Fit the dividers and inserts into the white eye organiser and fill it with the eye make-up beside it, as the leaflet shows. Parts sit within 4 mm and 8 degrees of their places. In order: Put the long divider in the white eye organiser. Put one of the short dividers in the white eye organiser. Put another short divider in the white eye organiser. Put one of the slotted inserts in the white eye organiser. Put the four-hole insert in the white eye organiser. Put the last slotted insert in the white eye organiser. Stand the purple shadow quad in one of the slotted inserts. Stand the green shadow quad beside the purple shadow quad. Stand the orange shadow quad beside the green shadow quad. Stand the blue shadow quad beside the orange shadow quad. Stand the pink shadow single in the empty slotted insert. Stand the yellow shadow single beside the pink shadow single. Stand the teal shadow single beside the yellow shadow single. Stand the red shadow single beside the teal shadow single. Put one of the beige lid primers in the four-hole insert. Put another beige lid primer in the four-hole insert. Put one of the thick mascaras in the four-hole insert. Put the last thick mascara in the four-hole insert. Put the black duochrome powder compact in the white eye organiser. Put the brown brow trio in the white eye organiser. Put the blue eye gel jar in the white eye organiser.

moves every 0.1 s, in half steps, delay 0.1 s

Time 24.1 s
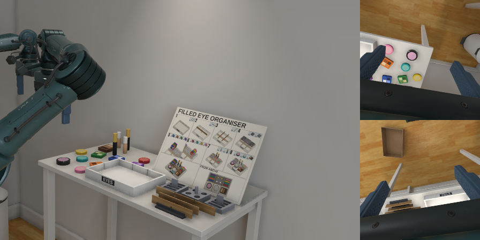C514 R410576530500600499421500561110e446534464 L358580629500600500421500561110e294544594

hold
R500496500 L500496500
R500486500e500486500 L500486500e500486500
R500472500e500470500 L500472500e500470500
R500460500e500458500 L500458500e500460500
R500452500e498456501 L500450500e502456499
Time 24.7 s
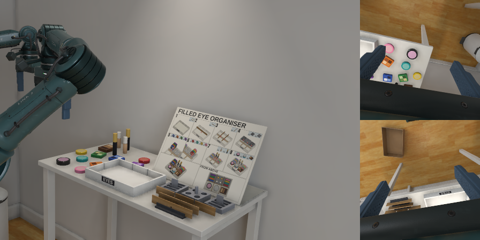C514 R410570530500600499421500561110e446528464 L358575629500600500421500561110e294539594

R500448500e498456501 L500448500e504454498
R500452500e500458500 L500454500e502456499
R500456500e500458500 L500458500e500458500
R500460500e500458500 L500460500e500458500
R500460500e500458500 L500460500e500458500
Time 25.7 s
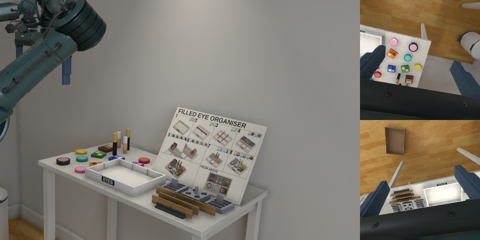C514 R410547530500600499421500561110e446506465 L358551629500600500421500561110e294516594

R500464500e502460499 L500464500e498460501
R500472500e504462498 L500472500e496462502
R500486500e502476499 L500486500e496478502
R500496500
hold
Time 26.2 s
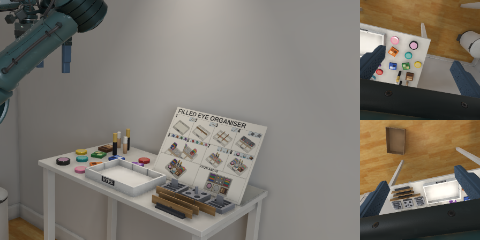C514 R410541530500600499421500561110e446499464 L358545629500600500421500561110e294509594

hold
hold
hold
B504502499
B513505497
B526510495
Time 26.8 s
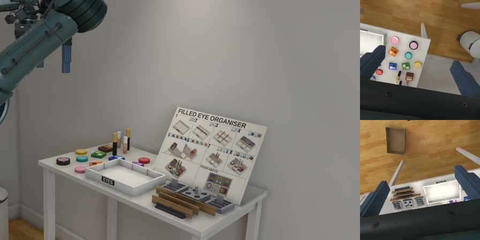C514 R410541530500600500421500562110e446499466 L358545629500600500421500561110e295509596

B539516493
B549520491
B554522489
B557522489
B556522489
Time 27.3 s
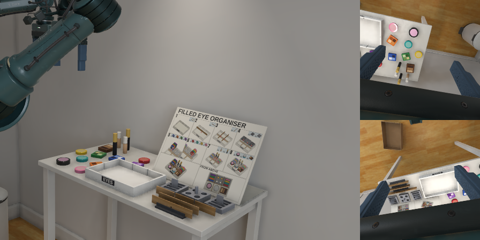C514 R419541553500600499423500564110e454499489 L370545653500600500423500564110e307509624

B552520490
B545518491
B534514493
B521509496
B509503497
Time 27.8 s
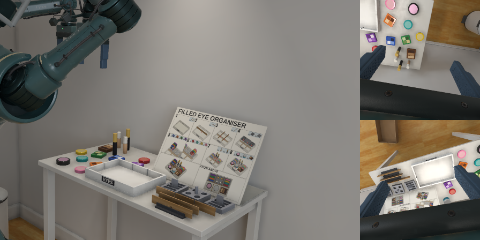C514 R429541575500600499425500567110e461499508 L383546677500600499425500566110e318509647

B509500491
B522499477
B539499461
B551499449
B556499445
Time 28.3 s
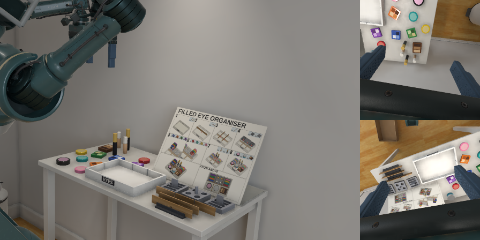C514 R437540576500600500430500571110e465499507 L398545681501600500429500571110e331509656

B554499446
B545499455
B531499468
B515499485
hold
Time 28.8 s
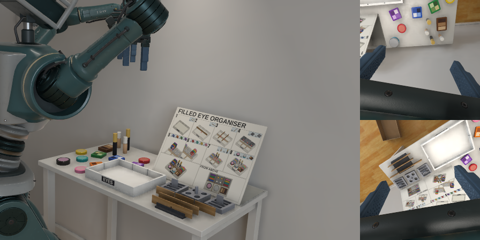C514 R463541579499600499444500583110e477499505 L444546689499600500443500582110e373509676

hold
hold
hold
hold
hold
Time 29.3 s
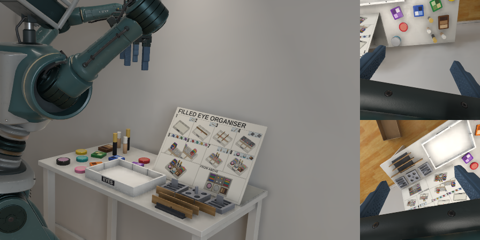C514 R463541578500600499444500583110e477499505 L443545689500600500443500582110e372509675

hold
R506512500500504500460
R514530498500510500460
R526556496500520500460
R536580494500528500460e518526486
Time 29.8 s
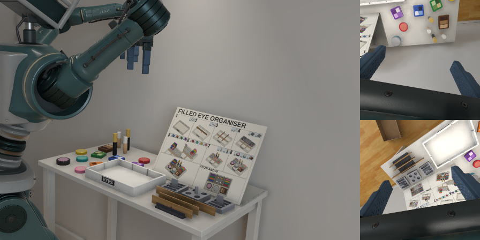C514 R465545578500600499448500586096e478500505 L443545689500600500443500582110e372509676

R545602493500536500460e520530485
R551612492500540500460e523536488
R553618492500542500460e527540491
R555620491500542500460e526540496
R553620492500540500464e527542502
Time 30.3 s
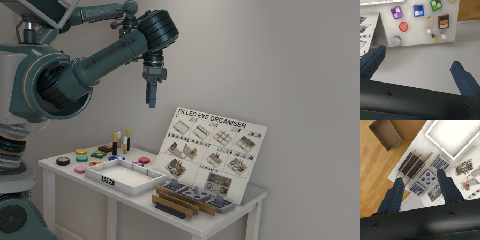C514 R479577576499600499485501599047e485511502 L443545689500600500443500582110e372509676

R553616492501540497500e525542503
R555618491501542497500e530560505
R555618493500542500500e533572506
R555620493500542500500e532582504
R555616491501542497500e525576507
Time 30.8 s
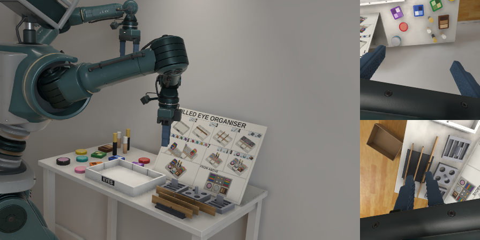C514 R494609574499600499523501597020e493528504 L443545689500600500443500582110e372509676

R555618491501542497500e520580507
R555616491502542499500
R549604493500538500500
R543592495499532498500
R532566498501524497500
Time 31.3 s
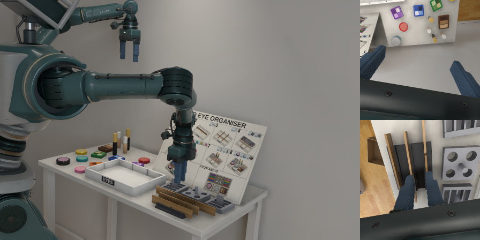C514 R506636572499600499553502585020e497543507 L443545689500600500443500582110e372509676

R521540498501516497500
R511516500
R503504501e500510494
Re500508494
hold
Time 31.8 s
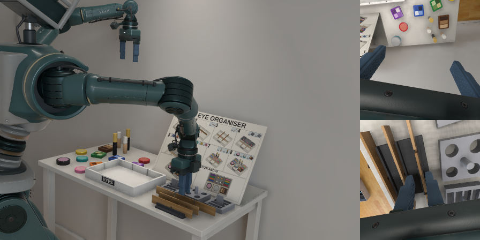C514 R509644572500600499561501579020e497549509 L443545689500600500443500582110e372509676

hold
R500506500
R501514502
R503522501
R503528501
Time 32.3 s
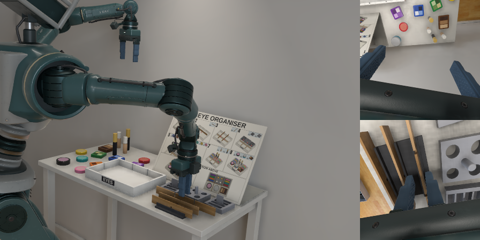C514 R509647572500600499561501579020e498551510 L443545689500600500443500582110e372509676

R500524500
R500516500
R502510499
R500504500
R500500500501500502500
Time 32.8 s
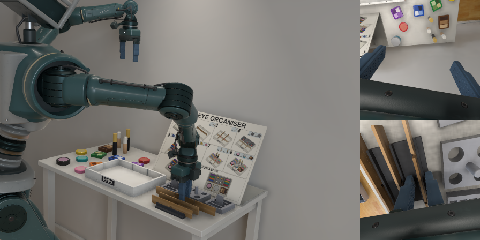C514 R510651572500600499561501579020e498553511 L443545689500600500443500582110e372509676

R500498500501500502481
R500500500
hold
hold
hold
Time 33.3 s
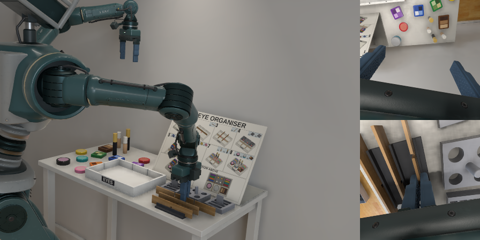C514 R510651573499600500561501579004e498553511 L443545689500600500443500582110e372509676

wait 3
R500490500
R500478500
R495464504
R487454512
R469452530
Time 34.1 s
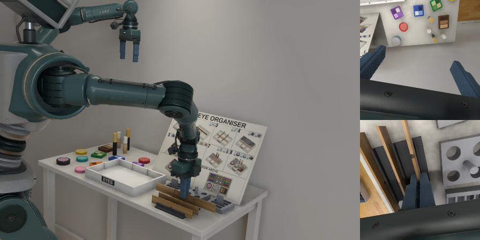C514 R509646573499600500561501579004e498551510 L443545689500600500443500582110e372509676

R448460547e502474532
R427478564e503482555
R414490576e501490571
R406498581
R404498582
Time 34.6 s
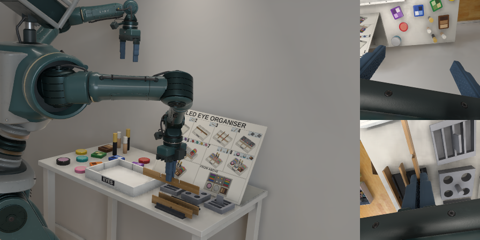C514 R494638586499600499561501579004e498546520 L443545689500600500443500582110e372509676

R401498586
R403500585
R405500584
R408500581e465510594
R420506569e465510579
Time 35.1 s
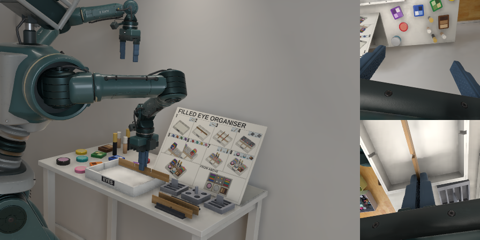C514 R467638608499600499561501579004e493549545 L443545689500600500443500582110e372509675

R439510553e468512560
R462514533
R481510516
R493506505
hold
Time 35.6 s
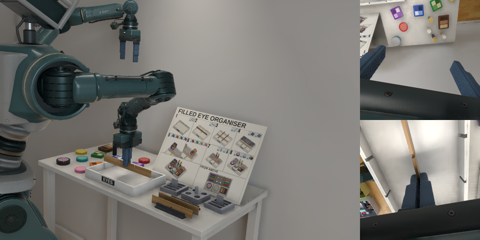C514 R453640620499600499561501579004e485552560 L443545689500600500443500582110e372509676

hold
hold
R500502500502500499500
R499504498
R499506498
R499508498
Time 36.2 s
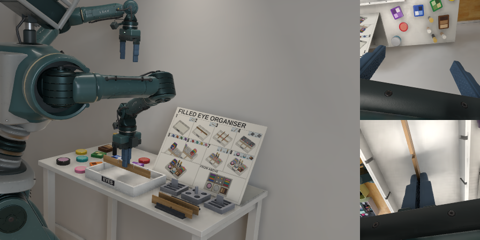C514 R452641619500600500561500579004e485552560 L443545689500600500443500582110e372509676

R500510500
R500510500
R500508500
R503504501
hold
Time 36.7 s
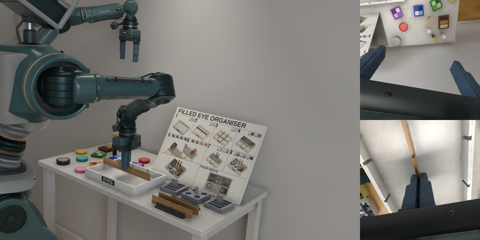C514 R452643619500600500561500579004e485554560 L443545689500600500443500582110e372509676

R502500499
R499502498
hold
R497502499
R498502501
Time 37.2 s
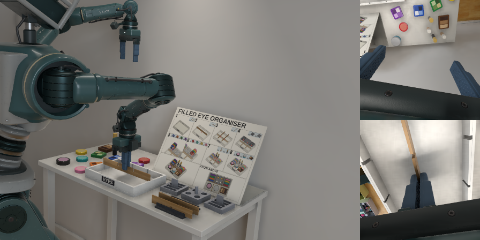C514 R452644619500600500561500579004e485554560 L443545689500600500443500582110e372509676

R499504503
R501508502
R502510499
R499512498
R500512500
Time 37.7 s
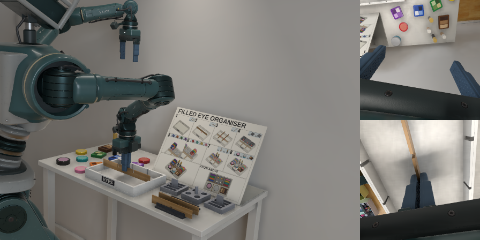C514 R452645619500600500561500579004e485555561 L443545689500600500443500582110e372509676

R500512500
R500510500
R500510500
R500512500
R500512500
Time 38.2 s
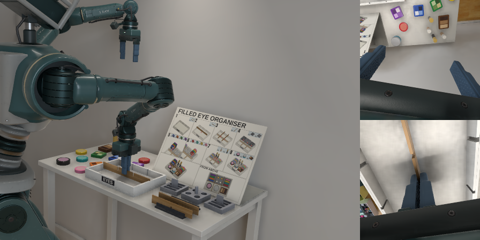C514 R452648619500600500561500579004e484557561 L443545689500600500443500582110e372509676

R500510500
hold
hold
hold
R500500500
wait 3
R500500500500500500510
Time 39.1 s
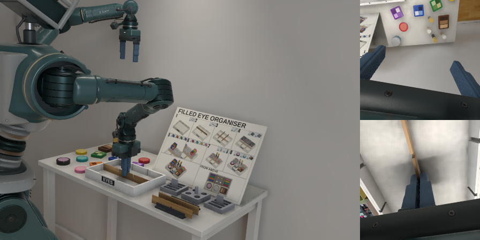C514 R452650619500600500561500579004e484558561 L443545689500600500443500582110e372509676

hold
hold
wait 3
R500492500
R501484497
R508472488
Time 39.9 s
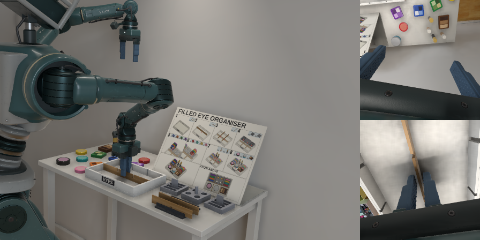C514 R452649619500600500561500579014e484557561 L443545689500600500443500582110e372509676

R518464475500500500506
R534466456
R551476434
R565490415
R574500405
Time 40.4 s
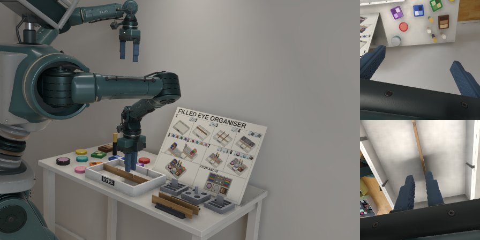C514 R460641610500600500561500579020e490551551 L443545689500600500443500582110e372509676

R576506400e528484398
R576506400
R575506398
R575506398e503506386
R577504397e495512386
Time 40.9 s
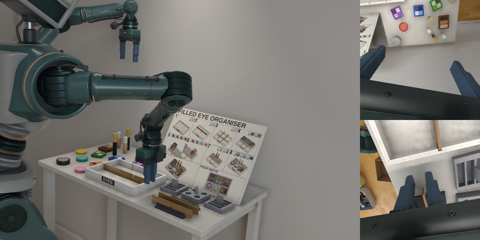C514 R482642582499600500561500579020e498548516 L443545689500600500443500582110e372509676

R575506398e486514391
R569504409e482518404
R559504422e479516422
R542504444497500499500
R525504466
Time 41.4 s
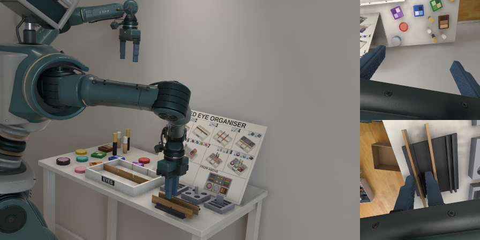C514 R499643560499600501561500579020e494551494 L443545689500600500443500582110e372509675

R512500487
hold
R500500500
hold
hold
R500506500
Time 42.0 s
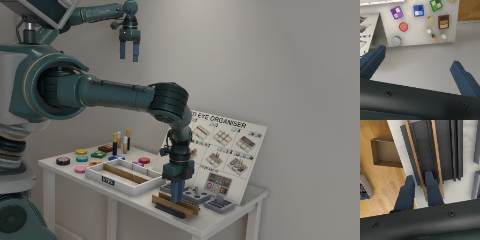C514 R503644556500600500561501579020e493551491 L443545689500600500443500582110e372509676

R500514500
R500524500
R498528501503500501500
R498526501
R500518500
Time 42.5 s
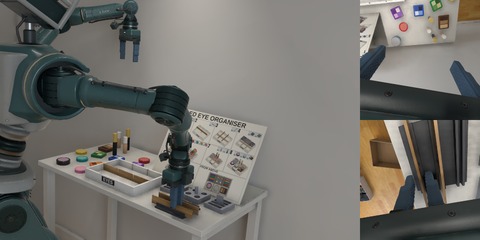C514 R503649556499600501561500579020e494554492 L443545689500600500443500582110e372509676

hold
hold
R501500502500500500481
hold
R500500500
